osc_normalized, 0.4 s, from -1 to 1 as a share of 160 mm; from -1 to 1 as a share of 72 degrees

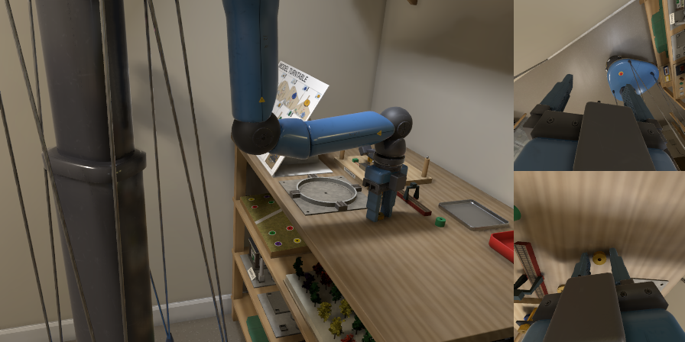R 295 -467 876, 0 0 -100, -84 54 0, 38. L 338 416 974, 0 0 -100, 0 -100 0, 94. Base. Camera -678 -551 1367, 85 36 -39, 40 -92 4

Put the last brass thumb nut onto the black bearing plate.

[0.001, -0.001, -0.004, 0.000, 0.000, 0.000, 0.99, 0.000, 0.000, 0.000, 0.000, 0.000, 0.000, -1.00, 0.000, 0.000, 0.000]
